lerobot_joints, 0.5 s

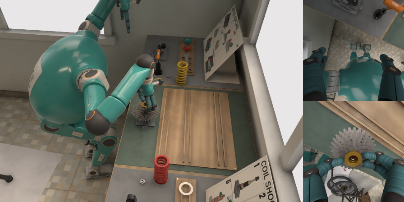R joints 138 122 -71 134 -58 106 -58, 319 -362 93, -1 -1 -100, 25 -97 0, 42, tips 0 -30 130, 12 29 131, -12 29 131. L joints 161 68 -63 112 -39 111 5, 314 119 251, 0 0 -100, 0 -100 0, 126, tips 0 75 145, 12 -74 147, -12 -74 147. Torso joints 258. Base. Camera 158 -1207 958, 16 70 -70, 98 -22 0
{"right_j1.pos": 137.8, "right_j2.pos": 122.4, "right_j3.pos": -71.3, "right_j4.pos": 133.7, "right_j5.pos": -58.2, "right_j6.pos": 105.9, "right_j7.pos": -58.0, "right_grip.pos": 34, "right_thumb_x.pos": 0.0, "right_thumb_y.pos": -30.2, "right_thumb_z.pos": 129.5, "right_index_x.pos": 11.5, "right_index_y.pos": 29.3, "right_index_z.pos": 130.8, "right_middle_x.pos": -11.5, "right_middle_y.pos": 29.2, "right_middle_z.pos": 131.2, "left_j1.pos": 161.0, "left_j2.pos": 67.8, "left_j3.pos": -63.0, "left_j4.pos": 112.0, "left_j5.pos": -39.3, "left_j6.pos": 111.0, "left_j7.pos": 4.5, "left_grip.pos": 100, "left_thumb_x.pos": 0.0, "left_thumb_y.pos": 75.1, "left_thumb_z.pos": 145.4, "left_index_x.pos": 11.5, "left_index_y.pos": -74.1, "left_index_z.pos": 146.5, "left_middle_x.pos": -11.5, "left_middle_y.pos": -74.1, "left_middle_z.pos": 146.5, "t1.pos": 257.8, "forward.pos": 0.0, "left.pos": 0.0, "turn_left.pos": 0.0}

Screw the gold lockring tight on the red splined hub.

{"right_j1.pos": 142.5, "right_j2.pos": 122.5, "right_j3.pos": -75.6, "right_j4.pos": 134.1, "right_j5.pos": -58.9, "right_j6.pos": 106.5, "right_j7.pos": -123.6, "right_grip.pos": 34, "right_thumb_x.pos": 0.0, "right_thumb_y.pos": -30.2, "right_thumb_z.pos": 129.5, "right_index_x.pos": 11.5, "right_index_y.pos": 29.4, "right_index_z.pos": 130.7, "right_middle_x.pos": -11.5, "right_middle_y.pos": 29.3, "right_middle_z.pos": 131.1, "left_j1.pos": 160.9, "left_j2.pos": 67.8, "left_j3.pos": -63.0, "left_j4.pos": 112.2, "left_j5.pos": -39.3, "left_j6.pos": 110.9, "left_j7.pos": 4.5, "left_grip.pos": 100, "left_thumb_x.pos": 0.0, "left_thumb_y.pos": 75.1, "left_thumb_z.pos": 145.4, "left_index_x.pos": 11.5, "left_index_y.pos": -74.1, "left_index_z.pos": 146.5, "left_middle_x.pos": -11.5, "left_middle_y.pos": -74.1, "left_middle_z.pos": 146.5, "t1.pos": 258.7, "forward.pos": 0.0, "left.pos": 0.1, "turn_left.pos": 0.0}
